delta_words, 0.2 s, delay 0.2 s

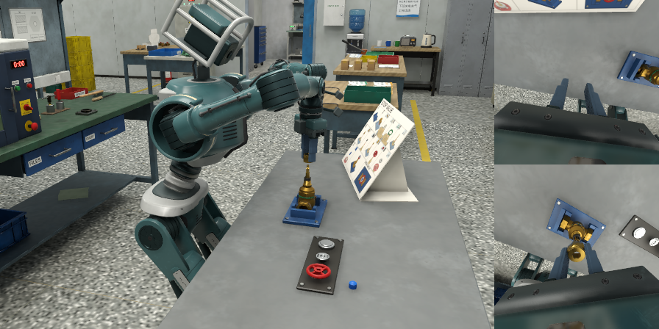R 182 428 1322, -1 100 -1, 41 -1 -91, 30. L 231 424 1587, 0 100 0, -29 0 -96, 32. Base. Camera 1434, 0 32 95, 100 1 0

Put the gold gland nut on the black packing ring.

R left 1 down 4 tipaway 0 close 6 L right 0
